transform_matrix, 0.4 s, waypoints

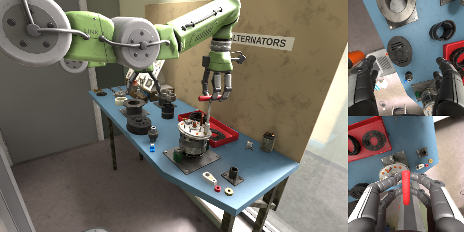R 542 -164 275, 1 -1 -100, -30 -95 1, 10, tips 19 -13 145, 18 14 145, -18 13 145, -18 -13 145. L 480 226 194, 0 0 -100, 94 -34 0, 126, tips 18 73 147, 18 -74 147, -18 -74 147, -18 74 147. Base. Camera 64 -592 500, 54 73 -43, 82 -58 4
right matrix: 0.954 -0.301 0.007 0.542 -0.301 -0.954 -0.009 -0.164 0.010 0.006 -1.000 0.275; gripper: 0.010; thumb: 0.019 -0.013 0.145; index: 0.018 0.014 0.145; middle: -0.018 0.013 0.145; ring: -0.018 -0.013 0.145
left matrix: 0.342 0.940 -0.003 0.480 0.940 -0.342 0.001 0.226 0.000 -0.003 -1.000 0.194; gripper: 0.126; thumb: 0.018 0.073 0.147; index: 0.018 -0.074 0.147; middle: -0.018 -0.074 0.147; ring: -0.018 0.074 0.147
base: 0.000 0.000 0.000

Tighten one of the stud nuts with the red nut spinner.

right matrix: 0.980 -0.201 0.006 0.542 -0.201 -0.980 -0.012 -0.161 0.008 0.011 -1.000 0.272; gripper: 0.000; thumb: 0.019 0.016 0.128; index: 0.019 -0.029 0.115; middle: -0.017 -0.027 0.118; ring: -0.017 0.027 0.119
left thumb: 0.018 0.074 0.147; middle: -0.018 -0.073 0.147
